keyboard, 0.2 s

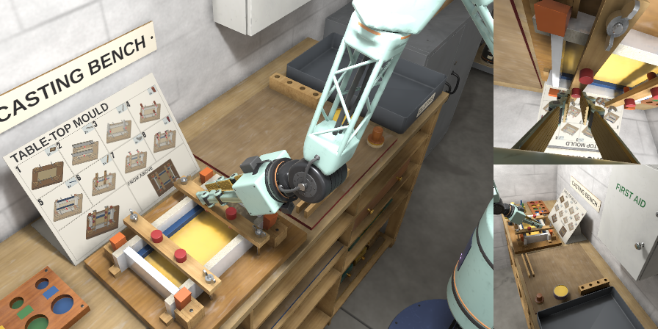R -91 859 785, -66 62 43, -56 -1 -83, 24. Camera 996, 0 70 72, 100 0 0

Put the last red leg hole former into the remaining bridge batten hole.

> f1 z12
